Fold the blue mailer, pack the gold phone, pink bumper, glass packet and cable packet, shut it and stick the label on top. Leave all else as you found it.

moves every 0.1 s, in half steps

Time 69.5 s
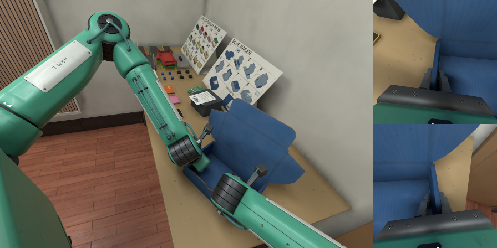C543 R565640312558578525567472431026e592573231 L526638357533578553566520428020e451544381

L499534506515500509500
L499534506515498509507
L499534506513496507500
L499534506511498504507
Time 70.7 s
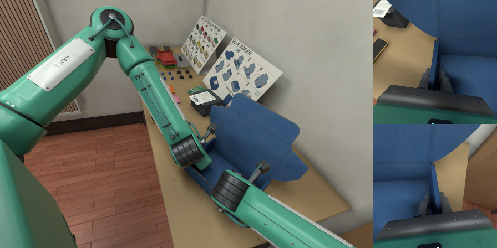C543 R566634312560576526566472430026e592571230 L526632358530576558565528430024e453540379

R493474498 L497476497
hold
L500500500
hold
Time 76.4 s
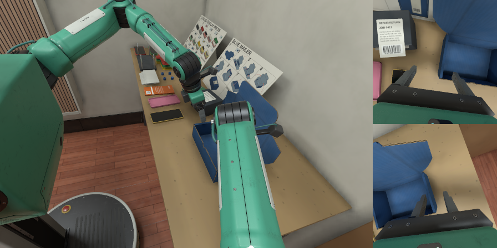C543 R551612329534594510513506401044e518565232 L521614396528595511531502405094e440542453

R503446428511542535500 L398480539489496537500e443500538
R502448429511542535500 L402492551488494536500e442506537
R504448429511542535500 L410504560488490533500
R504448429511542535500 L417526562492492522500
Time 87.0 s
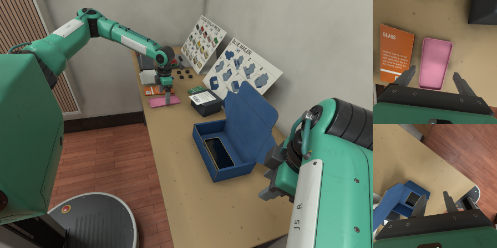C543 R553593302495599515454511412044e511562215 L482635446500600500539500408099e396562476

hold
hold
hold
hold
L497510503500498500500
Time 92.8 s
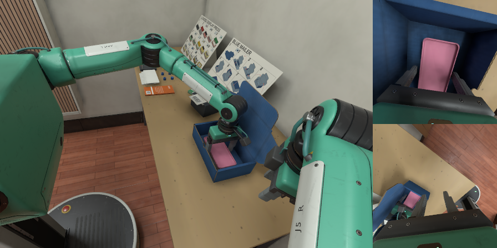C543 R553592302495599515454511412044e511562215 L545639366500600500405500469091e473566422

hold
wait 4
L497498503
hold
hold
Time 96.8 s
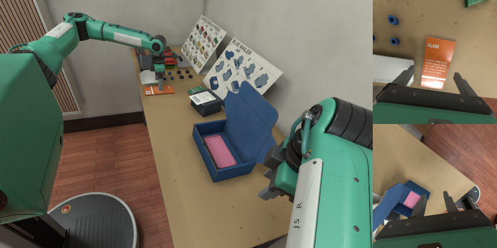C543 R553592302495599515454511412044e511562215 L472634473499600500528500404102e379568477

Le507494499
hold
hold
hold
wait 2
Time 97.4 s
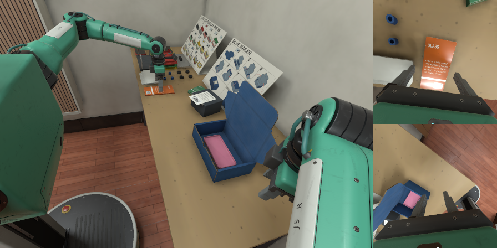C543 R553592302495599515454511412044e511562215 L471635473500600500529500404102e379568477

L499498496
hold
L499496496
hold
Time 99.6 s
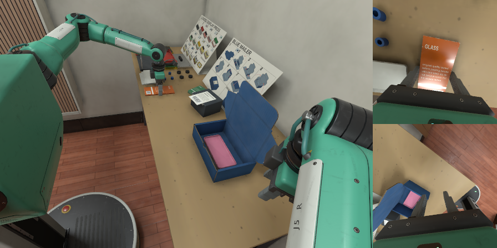C543 R553592302495599515454511412044e511562215 L472642472500600500528500404078e381569477

L497502497500500500490
hold
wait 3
L497480500
L497456500
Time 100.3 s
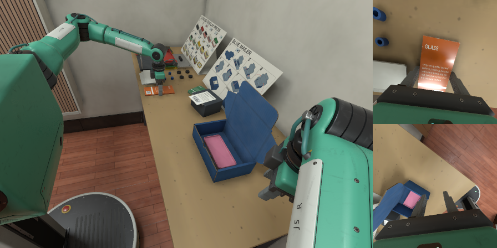C543 R553592302495599515454511412044e511562215 L472641472500600501528501404078e381569477

L499420498
L501396494
L512388480500506500500e512470498
L524400460498514501500e534464498
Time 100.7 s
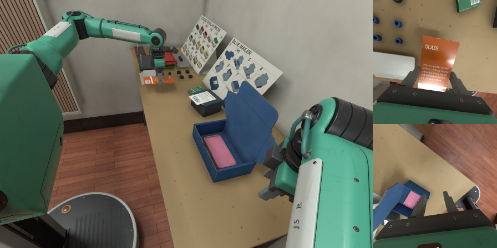C543 R553592302495599515454511412044e511562215 L473623471501600500527500404078e380566477

L542434435500528500500e559462496
L557468415500538500500e575464494
L563486403500542500500e589468489
L564492401500542500500e591470485
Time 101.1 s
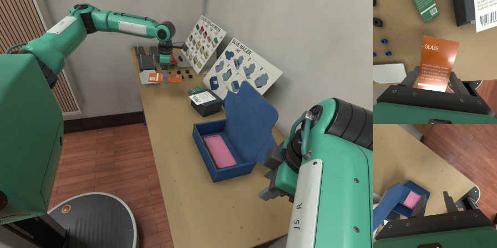C543 R553593302495599515454511412044e511562215 L484613455500600500503500400078e393558475

L565492399500542500500e594468480
L564492401499542498500
L564494401499542498500
L563498403499542498500
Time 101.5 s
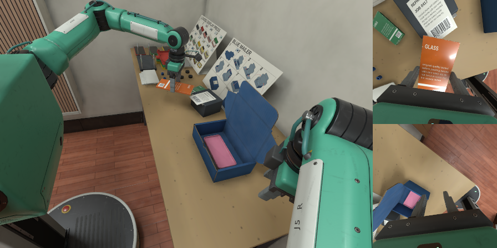C543 R553592302495599515454511412044e511562215 L498612435500600500473500404078e412553471

L566498400499542498500e600482458
L564498401499540498500e597482452
L563498403500540500500e596488447
L564500401500540500500e595494443
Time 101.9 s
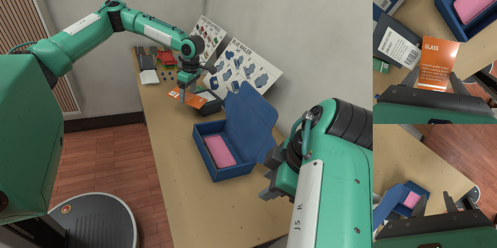C543 R553592302495599515454511412044e511562215 L512612414499600500446500416078e432550461

L564500404499540498500e592498438
L564502401499540498500e591506434
L563502403500538497500e587508429
L564502404500538497500e582506423
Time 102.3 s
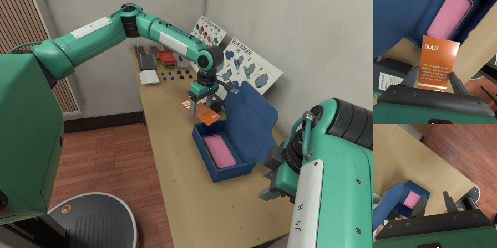C543 R553592302495599515454511412044e511562215 L526613394499600500424499435078e451550447

L564502404499540498500e578510419
L564504404499540498500e576516413
L561516407499540498500e570522412
L556530413500538497500
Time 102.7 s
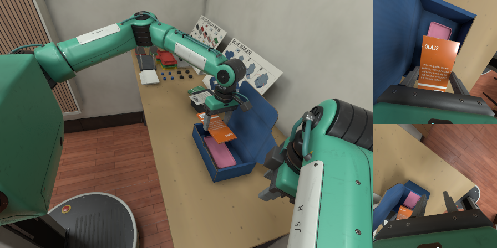C543 R553593302495599515454511412044e511562215 L540615374499600500409499459078e466552430

L536562443500524497500
L515586475
L502580499e512544493
L498556504e509526492
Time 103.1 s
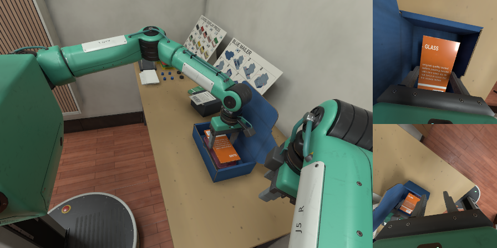C543 R553593302495599515454511412044e511562215 L545630366500600500405500469078e472561422

L497538500e506522495
L497530500500500500517e505522496
L498516501
hold
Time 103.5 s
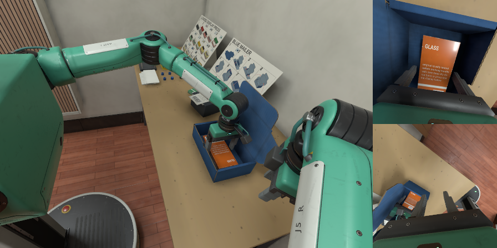C543 R553593302495599515454511412044e511562215 L545636366500600500405500469095e473564422

hold
hold
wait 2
L497498503
L495498504
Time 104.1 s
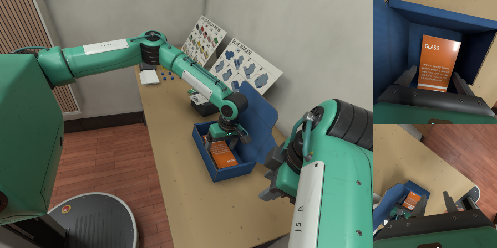C543 R553593302495599515454511412044e511562215 L545636366500600500405500469095e473564422

L495498504
hold
hold
L498476501
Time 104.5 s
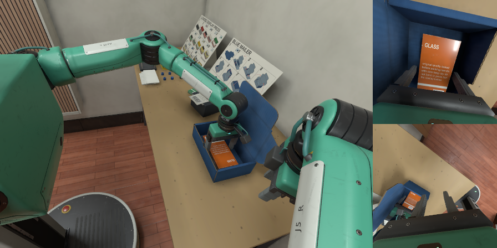C543 R553593302495599515454511412044e511562215 L545636366500600500405500469095e473564423

L497450503
L495420504
L492404509500498500482e490454503
L482412532500484500500e476450522
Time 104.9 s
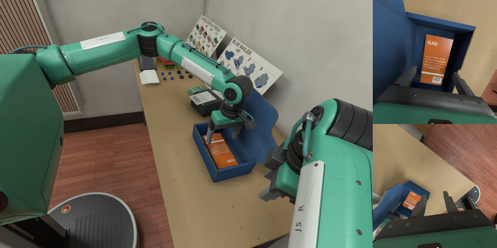C543 R553592302495599515454511412044e511562215 L544620367500600500405500468095e471557424

L470436561500468500500
L457466587500456500500
L450482600500448500500
L446494605500446503500e437490574
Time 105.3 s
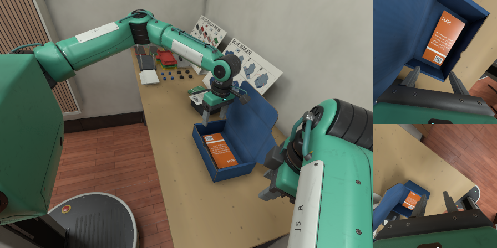C543 R553592302495599515454511412044e511562215 L535613385501600500421501439077e461551437

L447494603500446503500e435490569
L447494603501446502500e432492565
L447494603500446500500e432500563
L451494604500444500500e429500558
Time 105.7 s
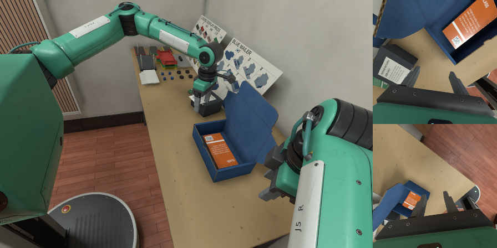C543 R553592302495599515454511412044e511562215 L524612407501600500450500413077e446549452

L455494606501444502500e432502550
L463494607501444502500e440504541
L475496608501444502500e450508533
L487498608500442500500e465508523
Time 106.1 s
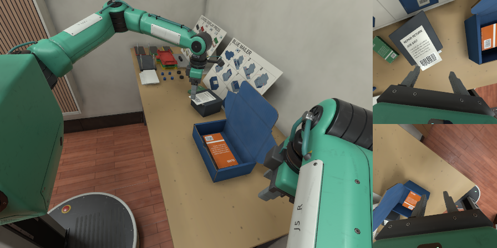C543 R553592302495599515454511412044e511562215 L518612429500600500489500401077e432550461

L499498607500442500500e477510516
L510496605500442500500e491508508
L518498604501442502500e503508500
L522500603501442502500e512508496
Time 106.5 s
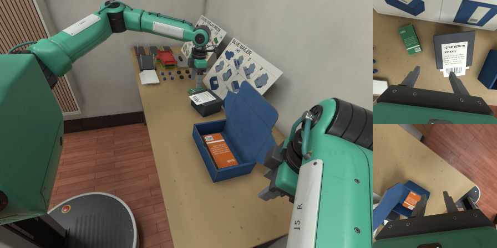C543 R553592302495599515454511412044e511562215 L520612451500600500531500405077e428551464

L522506600500444500500e521512494
L523524598502452499500e526518491
L521546589502462499500
L518570576502472499500
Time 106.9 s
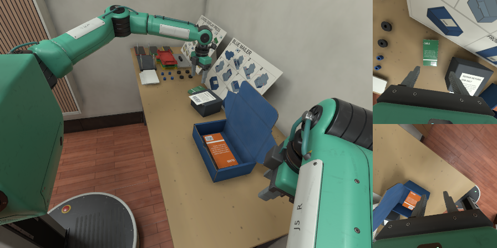C543 R553592302495599515454511412044e511562215 L525618471500600499561499421077e432555463

L513584557502480499500
L507582531
L502564509502496499500e521528494
L500534497
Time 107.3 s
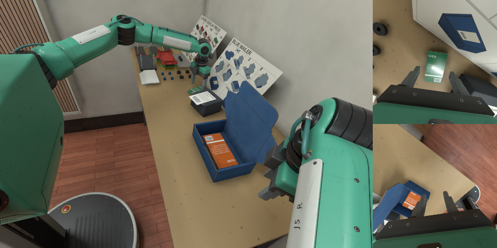C543 R553593302495599515454511412044e511562215 L526634478500600500566500425077e435563462

L499510496
hold
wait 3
L497498497
L499498496
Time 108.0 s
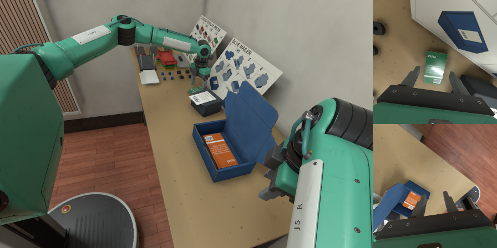C543 R553592302495599515454511412044e511562215 L527635477500600500566500425077e435563462

hold
hold
hold
L497510500500498500500
L498522501498496501500
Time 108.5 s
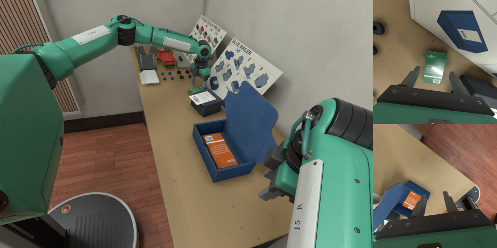C543 R553592302495599515454511412044e511562215 L527635477500600500566500425077e436563462

L498526501
L500522500500498500500
L499522498
L497520497
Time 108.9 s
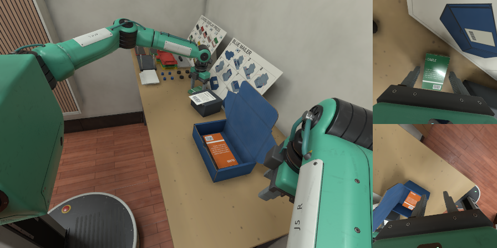C543 R553592302495599515454511412044e511562215 L527641477500600500568500427077e437567462

hold
L496506498500500500460
L496506498500500500460
L497506497498500501460
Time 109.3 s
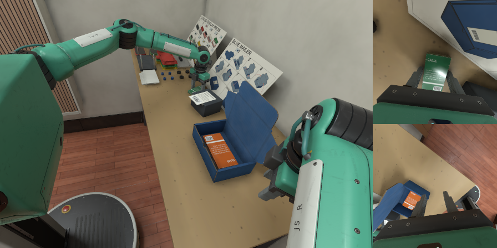C543 R553592302495599515454511412044e511562215 L527642477500600501568501427055e437567462

L499506498497500500460
L499506498499500498490
L499506498500500500490
L499506498498500501490
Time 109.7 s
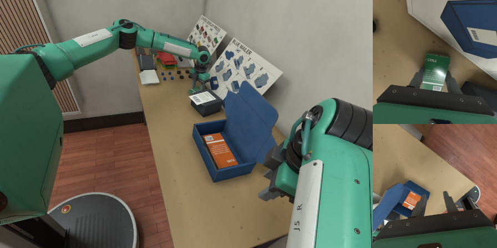C543 R553592302495599515454511412044e511562215 L527642477500600501568501427053e437567462

hold
hold
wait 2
L499486498
L499462498
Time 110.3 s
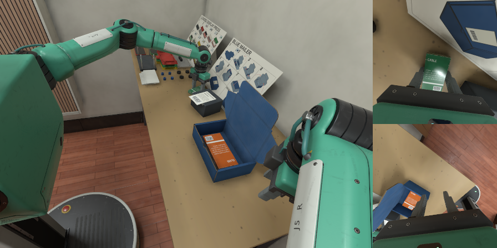C543 R553593302495599515454511412044e511562215 L527640477499600500568500427053e437567462

L499426498e497470497
L496398495e496456495
L493390485500504500500e496454495
L490402469500510500500e492458496
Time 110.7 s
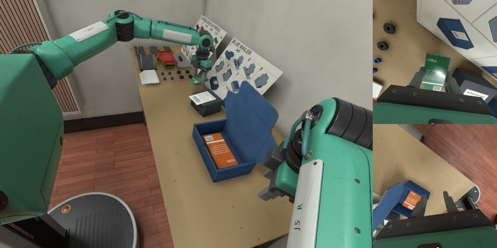C543 R553592302495599515454511412044e511562215 L526621475500600500567500425053e435559462

L486428445500526500500e487466500
L478458420500544500500e483476504
L473478401500554500500e484484505
L470488390500556500500e488490504
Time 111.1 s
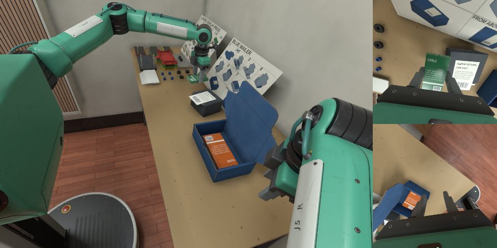C543 R553592302495599515454511412044e511562215 L522613458500600500540500409053e430552463

L473492388498556501500e497492500
L477494390498556501500e506494495
L486494388498556501500e518492488
L493496387499556498500e527492483
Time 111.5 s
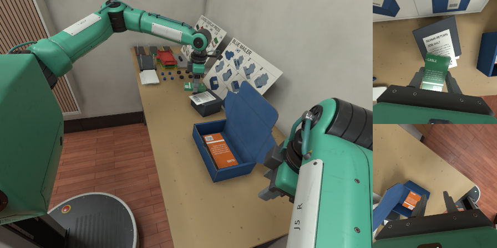C543 R553592302495599515454511412044e511562215 L519612435500600500501500400053e429550463

L503496387499556498500
L512498387498558501500
L521500390498556501500
L530502391500556500500e569500452
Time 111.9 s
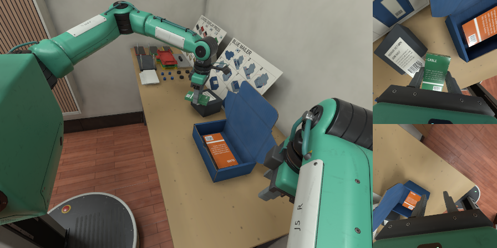C543 R553592302495599515454511412044e511562215 L522612412499600500461500408053e439550457

L538502394499556498500e571500445
L542500396499554498500e573502438
L546502398499552498500e574508432
L547502400499554498500e573510428
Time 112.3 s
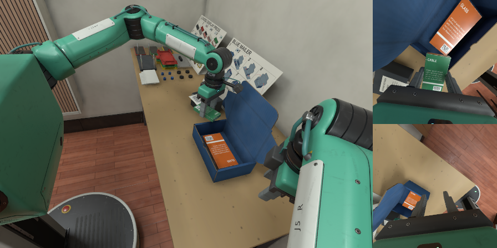C543 R553593302495599515454511412044e511562215 L532613391499600500429500430053e454549444

L547502400499554498500e570516425
L546504401499554498500e567516420
L544514408499550498500e559520421
L538528420499546498500e550524428
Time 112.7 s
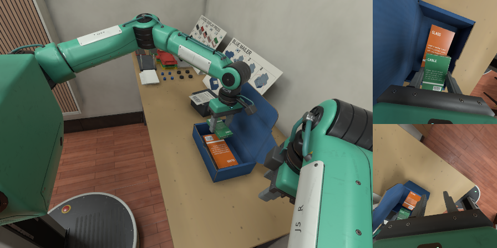C543 R553593302495599515454511412044e511562215 L542615371499600500408499462053e467552429

L522556448499528498500e537542454
L508578478500510497500e522548480
L499572496e511540494
L497550500
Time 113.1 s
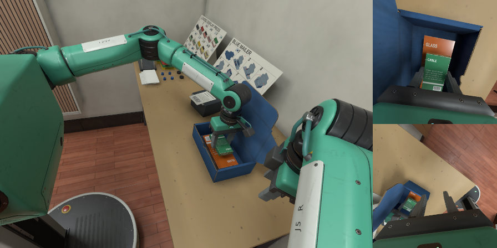C543 R553593302495599515454511412044e511562215 L545629366500600500405500470053e472560423

L497532500
L496528501500500500516
L497514503
hold
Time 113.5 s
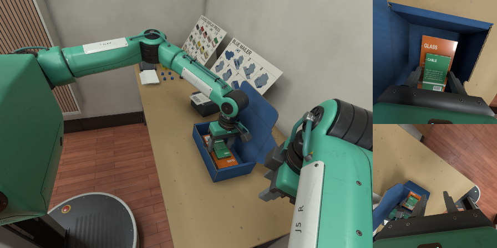C543 R553592302495599515454511412044e511562215 L544634366500600500405500470069e473563423

hold
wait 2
L498478501
R498496504500502500500 L497452503
R500486516503508503500 L494418505e493460501
